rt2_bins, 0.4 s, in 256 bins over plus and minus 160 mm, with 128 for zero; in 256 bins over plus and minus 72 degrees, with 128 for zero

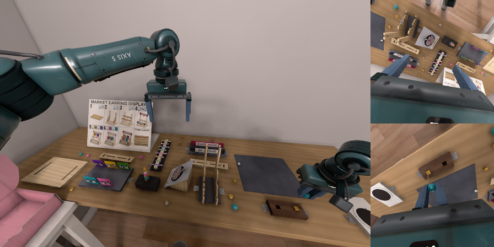R 336 -420 123, 16 -7 -99, 41 91 0, 18. L 490 34 339, 0 0 -100, 0 100 0, 110. Base. Camera 119 -4 538, 86 -3 -52, -4 -100 0

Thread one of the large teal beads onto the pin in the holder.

0 127 120 122 128 128 127 220 128 128 128 128 128 128 0 128 128 128
